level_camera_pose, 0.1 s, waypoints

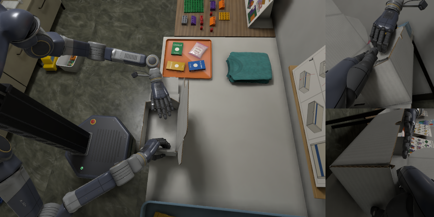R -66 848 149, 64 77 -7, 10 1 99, 19, tips 15 34 123, 20 69 125, 4 67 125, -12 64 122, -28 65 109. L -97 883 369, -2 82 -57, -31 53 79, 26, tips 51 -105 74, 26 -142 99, 5 -152 105, -18 -145 98, -40 -123 85. Base. Camera 901, -8 92 39, 100 8 0
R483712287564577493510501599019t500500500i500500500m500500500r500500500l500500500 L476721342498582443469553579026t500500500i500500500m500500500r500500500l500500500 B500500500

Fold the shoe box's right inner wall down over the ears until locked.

R483712287564576494510499599005t504527489i500479493m500491497r500496499l500502500 L476721342498582443469554579026t498499500i500498497m500498497
